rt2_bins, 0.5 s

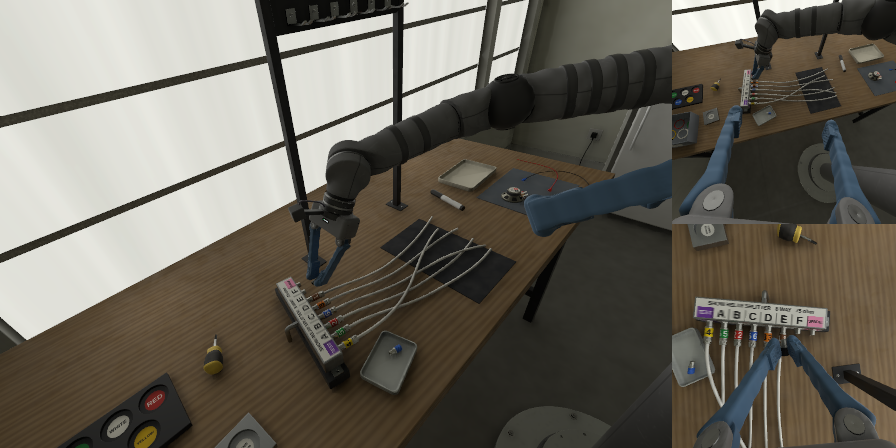R 762 -37 92, 30 30 -91, 83 -55 9, 10. L 404 139 412, 47 -54 -70, -82 -55 -13, 124. Camera 562 420 584, 24 -77 -59, -97 -22 -11

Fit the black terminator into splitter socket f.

0 140 122 102 129 126 92 255 128 128 128 128 128 128 0
